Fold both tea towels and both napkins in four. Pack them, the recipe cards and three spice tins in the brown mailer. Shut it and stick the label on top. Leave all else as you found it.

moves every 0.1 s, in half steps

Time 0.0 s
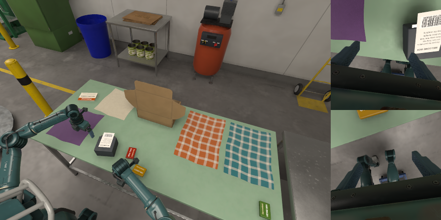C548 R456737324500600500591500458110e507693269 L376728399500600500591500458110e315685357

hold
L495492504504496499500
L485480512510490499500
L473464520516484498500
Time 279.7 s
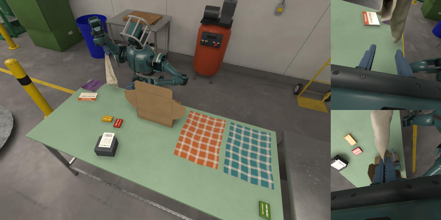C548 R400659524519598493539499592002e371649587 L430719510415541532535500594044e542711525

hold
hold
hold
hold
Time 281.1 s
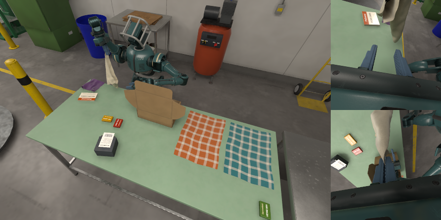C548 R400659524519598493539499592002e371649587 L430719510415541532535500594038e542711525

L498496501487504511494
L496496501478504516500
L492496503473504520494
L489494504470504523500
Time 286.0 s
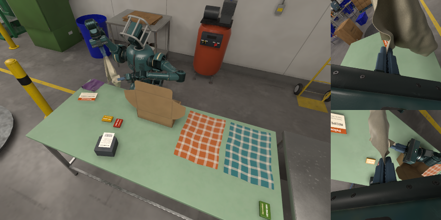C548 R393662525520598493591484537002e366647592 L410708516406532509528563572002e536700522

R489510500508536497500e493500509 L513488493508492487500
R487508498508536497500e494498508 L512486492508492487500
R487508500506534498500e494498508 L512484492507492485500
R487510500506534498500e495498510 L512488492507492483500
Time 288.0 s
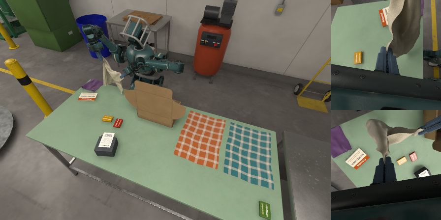C548 R384671524515599493588484455002e362647596 L419698510424565502535538585002e531682525

R490512497506528498500 L507488491504494486500
R486516496508536499500e487508498 L509484488507494483500
R487516498506536500500e487508498 L509486488507494483500
R486516496506536500500e492504501 L509488490506492481500
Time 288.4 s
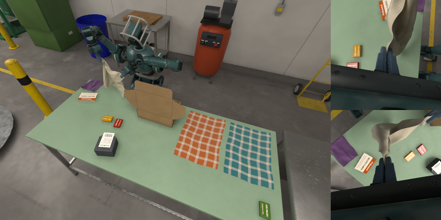C548 R382674523514599494573486434002e360648595 L421695507432573502535530589002e528678525

R489514498506536500500e493504498 L507490491504492482500
R488514496506536500500e490506495 L507490489504494482500
R488516496506536500500 L507492489504496482500
R490514495506536500500 L507490489502498480500
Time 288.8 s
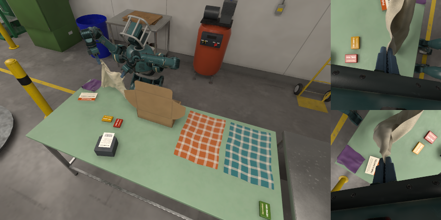C548 R379677522513599495553489416002e359649595 L422693506442582502535523591002e522673526

R490514495504536501500 L507490491502498480500
R489514493504536501500e493504498 L507490489502498480500
R487516494504536501500e488508496 L506492487502496482500
R487516494504536501500e492506496 L504492488502498482500
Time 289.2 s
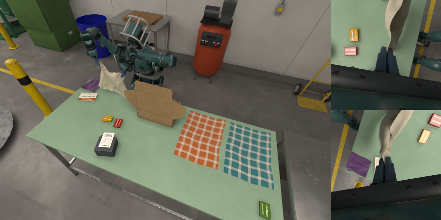C548 R377680521511599495530492405002e358649595 L424691503454589502536517592002e516669526

R490516495504536501500e497504499 L505492490502498480500
R490514495504536501500e496504495 L505492490502498480500
R489514493504534501500e491508493 L504492488502498480500
R489514493504534501500 L504492486502498480500
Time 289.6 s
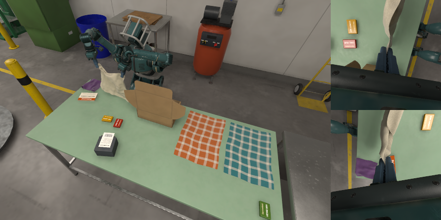C548 R375683520509600496505495400002e356651594 L425690501466594503537510592002e508666527

R489516493504536501500 L504492486502496480500
R489516493504536501500 L504494488502496482500
R491514493504536501500e497506492 L502494489502498482500e458486508
R491514493504534501500e492512488 L502496489502498482500
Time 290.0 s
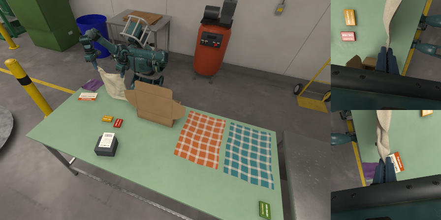C548 R373686519507600497479498402002e356651593 L425688498479598505536503593002e500663527

R491512493504530501500 L500494489501498485500
R494510494504522499500 L501496491500498487500
R497508497502516499500 L501498496501500491500
R497504499 L499498498501500496500
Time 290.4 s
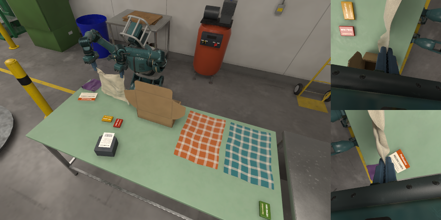C548 R371688518507600498465500406002e356653591 L425688497487599505536500593002e493662528

R498500501500504500500
hold
hold
hold
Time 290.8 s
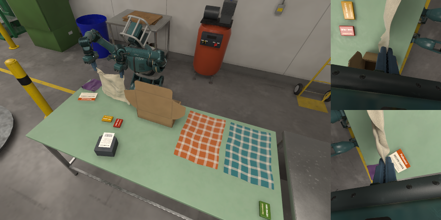C548 R371688518507600498464500407002e355653591 L425687497487599505535500594002e493662529

hold
hold
hold
hold
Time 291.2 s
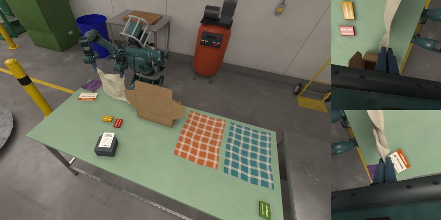C548 R371688518507600498464500407002e355653591 L425687497487599505535500593002e493662529

hold
hold
hold
hold
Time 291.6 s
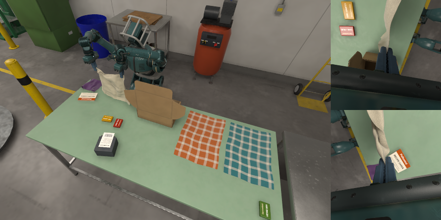C548 R371688518507600498464500407002e355653591 L425687497487599505535500594002e493662529

hold
hold
hold
hold
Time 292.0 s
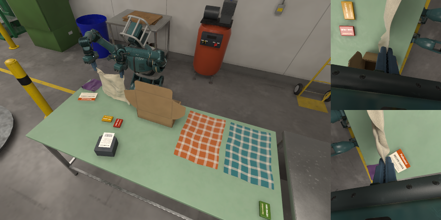C548 R371688518507600498464500407002e355653591 L425687497487599505535500594002e493662529

hold
hold
hold
hold
hold
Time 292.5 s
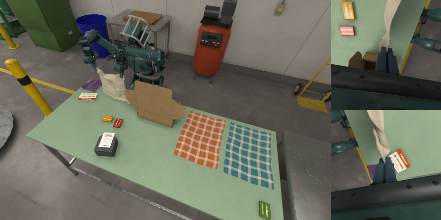C548 R371688518507600498464500407002e355653591 L425687497487599505535500594002e493662529

hold
hold
hold
hold
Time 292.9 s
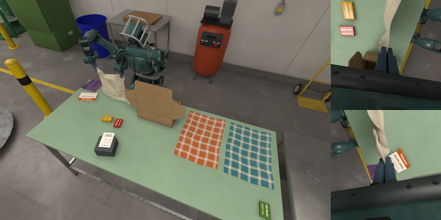C548 R371688518507600498464500407002e355653591 L425687497487599505535500594002e493662529

hold
hold
R489502481 L498502477499500498500
R478506461 L495506455499500496500
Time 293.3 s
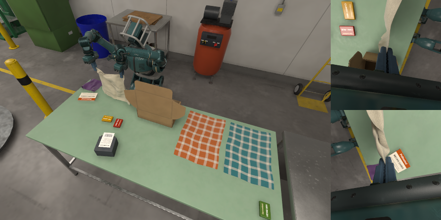C548 R371688517507600497464500407002e356653590 L425687496487599505536500593002e492662528

R473518454 L492520448500500494500
R476532462 L491534457
R487550481 L496550478499500496500e500514489
R498564501e463516509 L502562499
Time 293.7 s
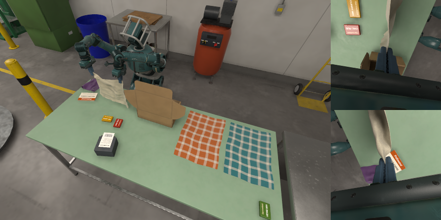C548 R366695509507600498464501407002e356658584 L424694487490599504536499593002e486666526

R511566526e451508530 L511564526
R518560545 L518560547
R522554558 L524552557
R524552562e452508544 L526550561
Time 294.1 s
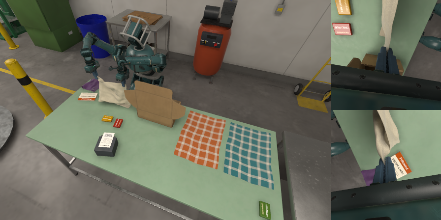C548 R369708517507600497464500407002e347658592 L427707495491600504535500594002e499667524

R523552560e456514537 L523552560
R522552556502500499500 L522552556
R522550556 L524550555
R522548556 L524548555e540504505
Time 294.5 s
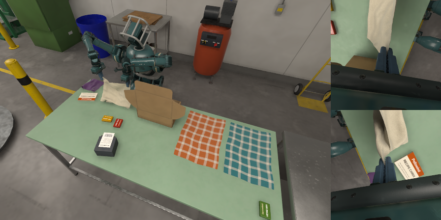C548 R374718529507600497464500407002e339660599 L432717507491599504535500594002e509669524

R520544552 L520544552500500500500
R517538547 L518536547
R513530538 L515530537
R512522528 L511520526
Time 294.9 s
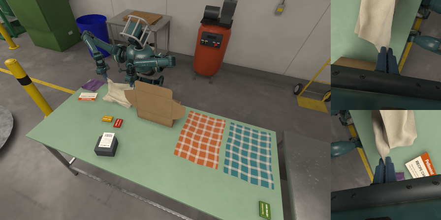C548 R377726538507600497464500407002e335661605 L435725516491599503535500594002e515670525

R507510514 L505510515
R502504506 L502504506
hold
hold
hold
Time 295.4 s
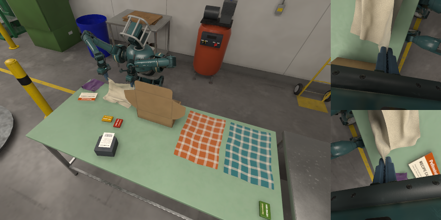C548 R378728540507600497465500407002e335661606 L436727518491599504535500594002e516670525

hold
R496484506 L499484504
R493466511 L497466510
R490446514 L494448513e495476515
R489436512 L493436511e491472518
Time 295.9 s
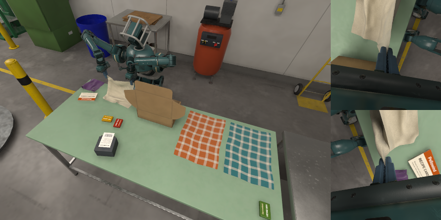C548 R377722542507600497464500407002e335660609 L435721520490599504535500594002e515668527

R491430510 L494430506e491474518
R495430504 L497428503e491478516
R497426497 L497428497e488478515
R497424492 L495426493e484478514
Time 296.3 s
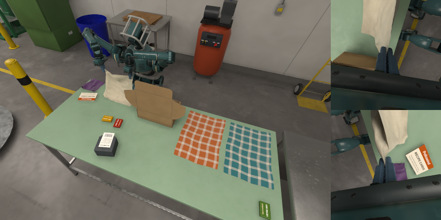C548 R375707543507600497464500407002e337657612 L435706521490599504536500593002e513663530

R493428487 L493428487e479480512
R491434482 L491432482e476482511
R489440470 L489440470e468484507
R486446460 L484446461
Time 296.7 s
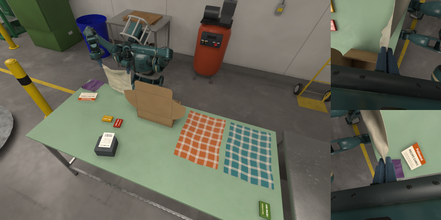C548 R374693539507600498464500407002e341654609 L433691517490599504536500593002e508659532

R480454448 L478456448
R476464438 L474466437
R474480433 L474480433
R474492433 L475492435e443506495
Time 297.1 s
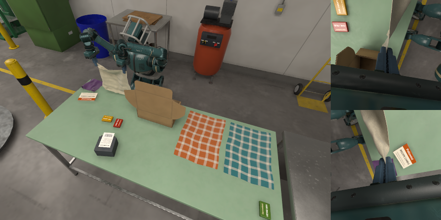C548 R369685527507600498464501407002e348654598 L429684505491599504536499593002e496659531

R473498435498500501500 L473498435e441510495
R473500435 L473500435e433514496
R476500437 L474502437
R479500442 L478500442
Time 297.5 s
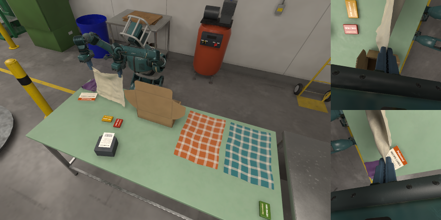C548 R364685514508600498464501407002e354658585 L423684491491599504536499593002e482662530

R482498453 L482500453
R486500465 L486500467
R493500481 L493500481
hold
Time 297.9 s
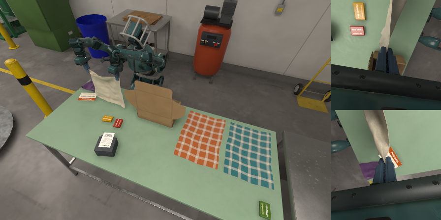C548 R361685507508600498464501407002e361662576 L421684484491599504536500593002e469666531

R500498500499500503500
hold
hold
hold
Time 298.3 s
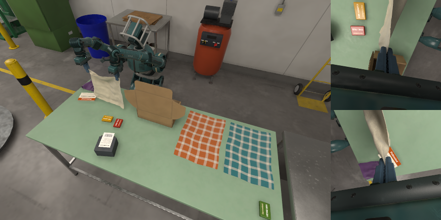C548 R361685506506600498464500407002e361662576 L421684484491599504535500593002e469666531

hold
hold
hold
hold
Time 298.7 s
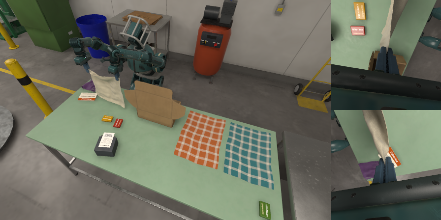C548 R361685506506600498464500407002e361662576 L421684484491599504535500593002e469666531

hold
hold
hold
hold
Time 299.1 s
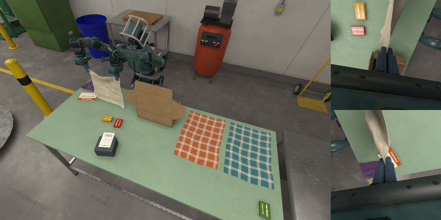C548 R361685506506600498464500407002e361662576 L421684484491599504535500593002e469666531

hold
R499502498 L499502498
R496512489 L494514489
R492524477 L491526480
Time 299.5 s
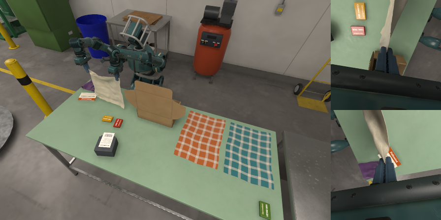C548 R361685506506600497464500407002e361662576 L420684483491599503535500594002e468667531

R491532480 L491532480
R495530493 L497528492e525496491
R507520519 L509520518
R516512541 L518512540
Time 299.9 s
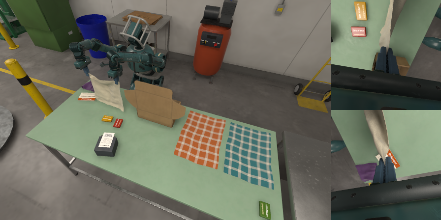C548 R360692504506600498464500407002e358663577 L420690482491600503535500594002e473667529

R521510554499500498500 L523508553
R523514560e459474565 L523510560
R522520556e466480559 L522520556e572482505
R520526552 L520528552
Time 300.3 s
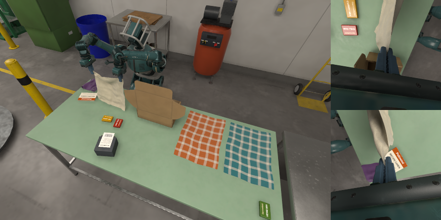C548 R365694516506600497464499407002e349658590 L424693493490599503535501594002e490662529

R518534545502500499500 L518534547
R517542543 L517540543
R516546541 L516544541
R515544542 L516546541e540502501
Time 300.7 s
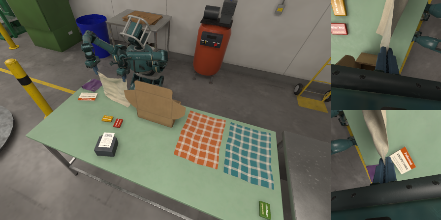C548 R369702525506600497464500407002e342658598 L428701503491599503535500594002e501662528

R515544542 L516544541e537500504
R516544541 L518542538
R516542539 L518542538
R516542539 L516542539
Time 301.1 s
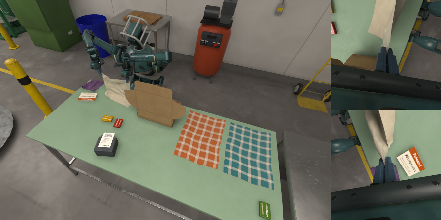C548 R372711533506600497465500406002e338659604 L431710511490599503535500594002e508663529

R514542540 L515542542
R516544541 L516542541e525504504
R515542537 L517540536e523502505
R512538534 L514538533
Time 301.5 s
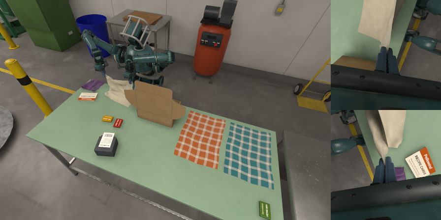C548 R375720541507600497465499406002e334661609 L434719519490599504536500593002e513664529

R510532528 L512532528
R508524523 L507526521
R505514513 L505514513
R502506506 L502506506
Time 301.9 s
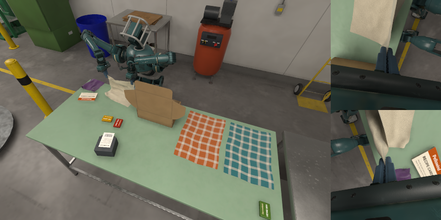C548 R377725546507600497465500406002e332662611 L436724524491599504535500594002e515665529

hold
hold
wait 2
R507510513 L501508502
R513518525 L503516501
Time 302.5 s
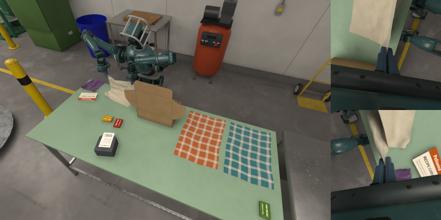C548 R377726547507600497465500406002e332662612 L436725524491599504535500593002e515665529

R518528532 L503524501
R516532528502502499500 L502528499
R509536514 L497534492e494506494
R501536497 L491534480
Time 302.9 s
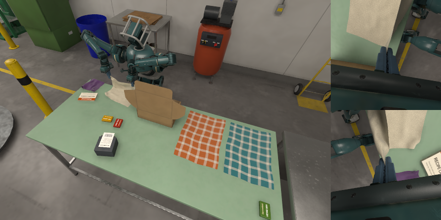C548 R380733552507600498464500407002e331663613 L436731524491599504536500593002e515667528

R495536485e502504482 L482536466
R490536478500502500500 L479536459500502500500
R489536474500508500500 L479538459501508502500
R488536472500516500500 L480538462501516502500
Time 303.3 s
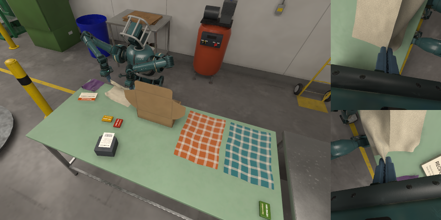C548 R379740548507600498462501407002e331664608 L432738516491599504538499593002e510671524

R485538469498520501500 L481540464500520500500
R484538467498518501500 L482540466500518500500e473522482
R483538470500514500500 L482542468498514501500
R486540471500512500500 L484544472498510501500
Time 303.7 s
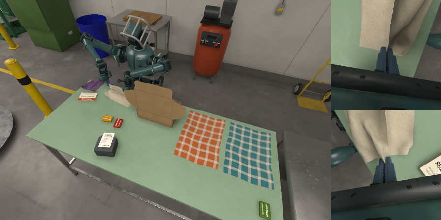C548 R375748542506600497451501413002e332666602 L429747509491599505549500587002e505676519

R486540473 L485542476500506500500
R487536475 L488538479
R490528482 L490530484
R493520487 L494522489
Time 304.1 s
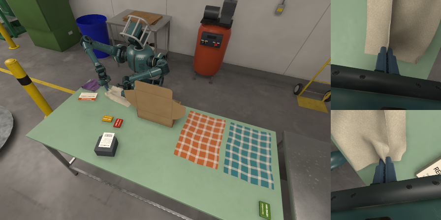C548 R373756537506600497449500414002e332669597 L426755504491599506551499586002e502681517

R495510493 L496512495
hold
R500500500 L500500500
hold
R500500500
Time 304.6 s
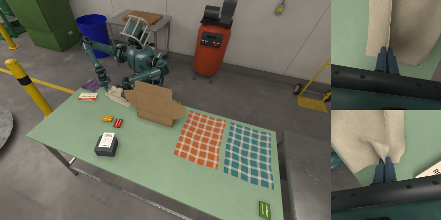C548 R373757536506600497449500414002e332670596 L426757503491599505551500586002e501682516

R496502499 L499502498
R493504498500500500518 L501502496500500500518
hold
hold
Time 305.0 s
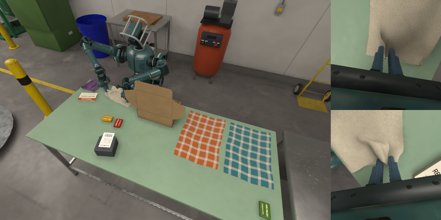C548 R372758536506600497449500414018e332670596 L426757503491599505551500586017e501682516

hold
R499500498 L499502498
R492502488e492512496 L492504488
R484504478e487526492 L486504477
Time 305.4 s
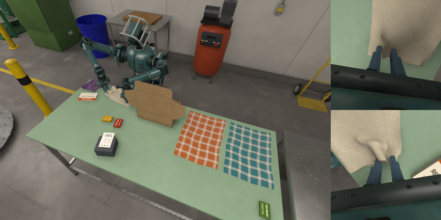C548 R371758535506600496449500414020e331671596 L425757501491599505551500586020e500683516

R477504472 L481504471
R479500471 L481500471e476504498
R485484476 L485488476
R490474484 L490476484
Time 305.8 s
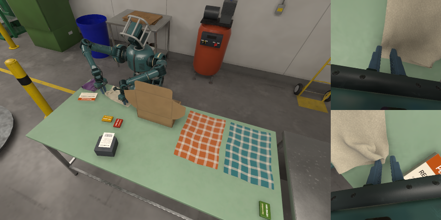C548 R367757529506600497449500414020e330674594 L422756496492599506551499586020e496684515

R495478493 L495480493
hold
hold
R500500500
R500496500500498500524 L500498500500500500524
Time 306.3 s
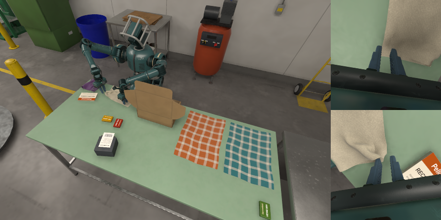C548 R366755529506600497449500414020e331674594 L421754495491599505551500586020e495683515

R501486497500494500500 L501486502501492502500
R502472495500490500500 L501472504501484502500
R505458490500484500500 L503458508501476504500
R507450489500478500500 L502452512501470504500e516468516
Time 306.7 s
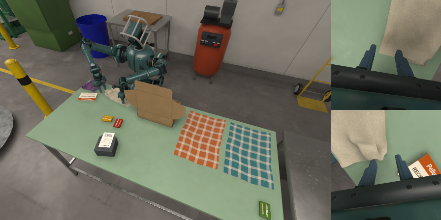C548 R367749528506600497455500411044e331673595 L421749496489599505542500591044e497681517

R506456487500476500500 L503454514501466504500
R508462487499474498500 L503462516499464504500
R509470484499472498500 L504470518500464506500
R512474485499470498500 L505474520500466506500
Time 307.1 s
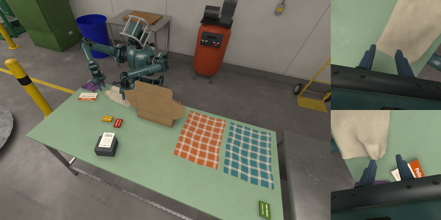C548 R368741525508600498472501404044e333672593 L422741499485599502518501598044e501674520

R512474485500468500500 L504476522499466504500
R511474483500468500500 L502476523499466504500e512468521
R513476483499468498500 L502478525499466504500
R515480482499468498500 L503478527499466504500
